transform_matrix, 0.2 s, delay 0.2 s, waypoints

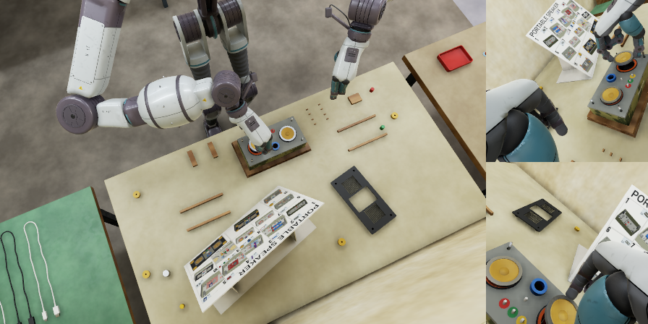R 495 -56 106, 2 1 -100, 97 25 2, 34, tips 21 20 153, 22 93 154, 9 55 79. L 446 243 194, 0 0 -100, -81 59 0, 38, tips 22 -18 153, 22 -98 155, 9 -54 93. Base. Camera 861 -262 1185, -29 12 -95, 41 91 -1
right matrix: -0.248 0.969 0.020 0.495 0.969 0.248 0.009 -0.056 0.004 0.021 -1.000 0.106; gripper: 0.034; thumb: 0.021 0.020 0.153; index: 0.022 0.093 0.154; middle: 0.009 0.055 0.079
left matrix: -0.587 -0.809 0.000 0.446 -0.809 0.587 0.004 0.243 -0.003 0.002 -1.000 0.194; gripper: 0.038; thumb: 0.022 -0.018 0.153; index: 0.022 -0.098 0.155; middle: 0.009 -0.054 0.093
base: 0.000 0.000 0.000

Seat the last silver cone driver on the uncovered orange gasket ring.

right matrix: -0.241 0.970 0.021 0.494 0.971 0.241 0.012 -0.058 0.007 0.023 -1.000 0.098; gripper: 0.019; thumb: 0.022 0.030 0.152; index: 0.023 0.083 0.153
left matrix: -0.577 -0.817 0.006 0.446 -0.817 0.577 0.008 0.242 -0.010 0.000 -1.000 0.194; thumb: 0.022 -0.017 0.153; index: 0.022 -0.097 0.155
